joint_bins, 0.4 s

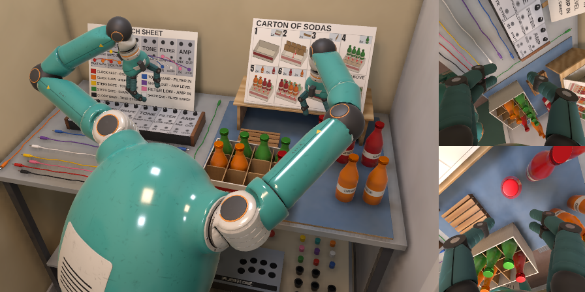R joints 135 44 -90 63 -70 92 -43, 618 -80 210, 9 0 -100, 0 -100 0, 57, tips 0 -38 145, 12 37 147, -12 37 147. L joints 144 124 -69 136 -56 106 46, 293 352 278, 28 -2 -96, 96 -4 28, 49, tips 0 34 145, 12 -32 147, -12 -33 146. Torso joints 391. Base. Camera -357 -602 955, 55 54 -63, 69 -72 -2

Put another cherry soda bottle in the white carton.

122 94 128 53 125 136 88 117 128 128 128 128 128 128 128 128 128 128 128 128 128 128 128 128 100 128 128 128 128 128 128 128 128 128 128 128 128 128
